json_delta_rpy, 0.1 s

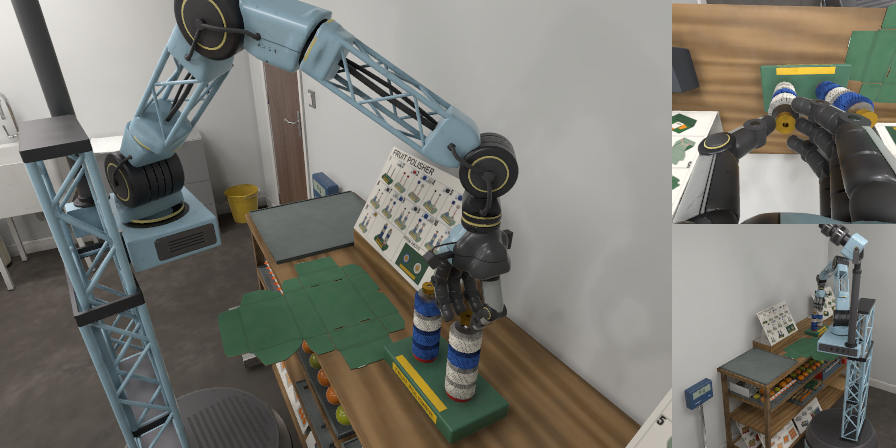R 430 -677 244, 0 0 -100, 24 97 0, 25, tips 0 -23 176, 30 18 177, 0 25 179, -30 16 177. Base. Camera -86 -1053 740, 48 75 -45, 83 -56 -5

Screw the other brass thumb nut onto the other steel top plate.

{"arm": {"position": {"x": 0.3, "y": 0.2, "z": -1.2}, "grip": 0.06}}
